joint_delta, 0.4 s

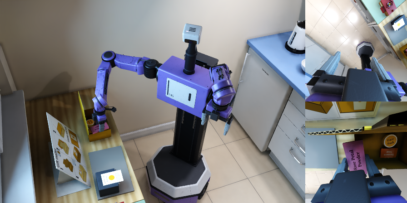R joints 83 83 84 116 -75 -90 90, 440 -386 122, 9 -5 -99, -48 -88 0, 53. L joints 158 -7 -35 52 79 -147 35, 478 341 613, 0 0 -100, 0 -100 0, 94. Torso joints 734. Base. Camera 1417 597 1629, -62 -38 -69, -54 84 3

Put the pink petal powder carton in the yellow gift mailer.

R499588479498487532479492 L498501500498500500500500
